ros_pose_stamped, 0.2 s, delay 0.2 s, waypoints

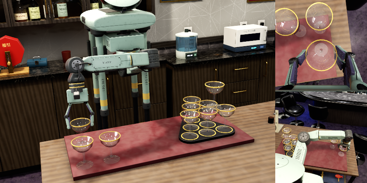R 710 -356 150, 25 -4 -97, -16 -99 0, 82. Base. Camera 1957 -476 714, -90 27 -33, 30 95 -5
pose: {position: {x: 0.7099, y: -0.3562, z: 0.1497}, orientation: {x: 0.988, y: -0.080, z: 0.130, w: 0.011}}
gripper: {position: 0.0821}
base: {forward: 0.0000, left: 0.0000, turn_left: 0.000}

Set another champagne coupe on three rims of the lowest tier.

pose: {position: {x: 0.7105, y: -0.3560, z: 0.1609}, orientation: {x: 0.988, y: -0.081, z: 0.130, w: 0.011}}
gripper: {position: 0.0765}
base: {forward: -0.0004, left: -0.0004, turn_left: 0.000}
